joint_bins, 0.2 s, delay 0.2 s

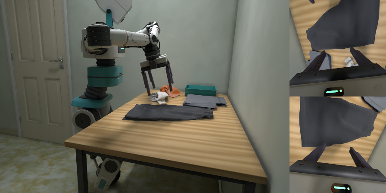R joints 95 70 -92 131 -99 84 -24, 403 -274 932, 25 -1 -97, 97 -8 25, 104. L joints 115 -2 -109 99 95 -68 4, 417 -81 939, 30 -3 -95, -95 8 -30, 105. Torso joints 340. Base. Camera 418 -1246 1120, -9 97 -22, 99 10 2

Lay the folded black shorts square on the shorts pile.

120 119 124 114 129 125 123 207 114 123 126 109 134 126 113 208 128 128 128 128
